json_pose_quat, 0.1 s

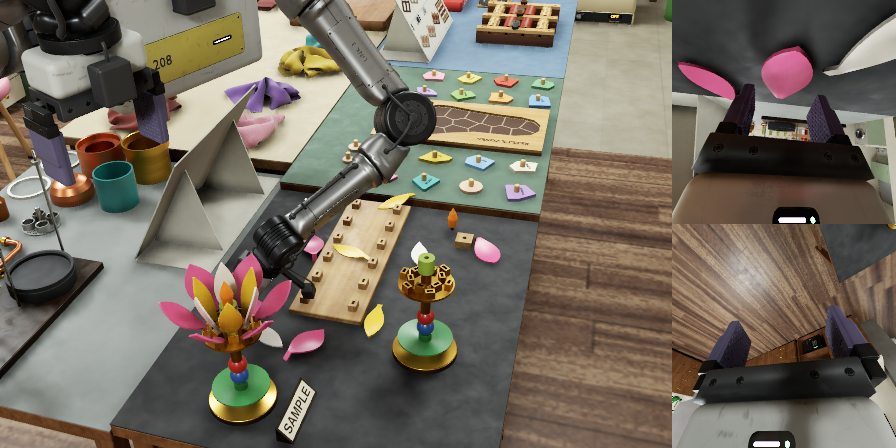R 469 -388 650, 0 0 -100, 0 100 0, 94. L 118 8 40, -47 -18 -86, 35 -94 0, 66. Base. Camera 1073 -701 975, -58 60 -55, 74 68 -5
{"right": {"position": [0.469, -0.388, 0.650], "rotation": [0.000, 0.000, 1.000, 0.000], "gripper": 0.094}, "left": {"position": [0.118, 0.008, 0.040], "rotation": [0.048, 0.950, 0.169, -0.258], "gripper": 0.066}, "base": [0.000, 0.000, 0.000]}

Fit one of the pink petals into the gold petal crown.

{"right": {"position": [0.468, -0.388, 0.650]}, "left": {"position": [0.118, 0.011, 0.025], "rotation": [0.044, 0.950, 0.165, -0.261]}}
